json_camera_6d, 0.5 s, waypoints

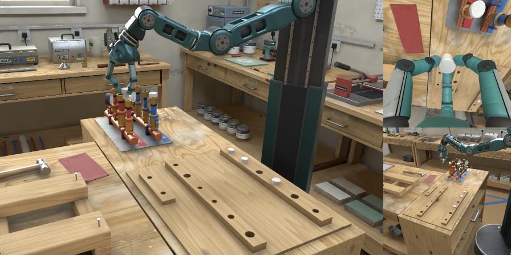R -220 -130 1239, -3 93 37, 99 -3 15, 25, tips 0 -21 152, 19 11 152, -17 10 152. Base. Camera 594, 3 -93 -37
{"arm": {"position": [-0.220, -0.130, 1.239], "rotation": [-0.150, -0.367, 0.918, 0.988, -0.027, 0.150], "gripper": 0.025, "thumb": [0.000, -0.021, 0.152], "index": [0.019, 0.011, 0.152], "middle": [-0.017, 0.010, 0.152]}, "base": [0.000, 0.000, 0.000]}

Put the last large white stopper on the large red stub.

{"arm": {"position": [-0.272, -0.195, 1.399], "rotation": [0.124, -0.363, 0.924, 0.992, 0.079, -0.102], "gripper": 0.011, "thumb": [0.000, 0.004, 0.138], "index": [-0.012, -0.007, 0.129], "middle": [0.013, -0.008, 0.131]}, "base": [0.000, 0.000, 0.000]}
